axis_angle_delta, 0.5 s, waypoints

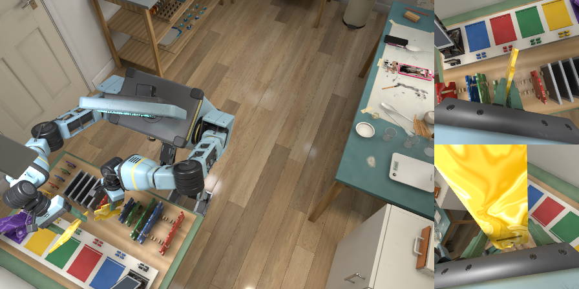R 622 -50 325, 1 57 -82, 72 -57 -39, 81. L 483 -31 184, 44 -7 -90, -48 -86 -16, 5. Base. Camera 726 548 1417, -47 -21 -86, -38 92 -1

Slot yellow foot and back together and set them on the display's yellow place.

right position: 0.0 0.0 0.0; rotation: 0.39 -0.91 -0.15 0.1; gripper: 7.1
left position: 4.5 1.5 1.3; rotation: 0.03 -0.71 -0.70 33.7; gripper: 0.0
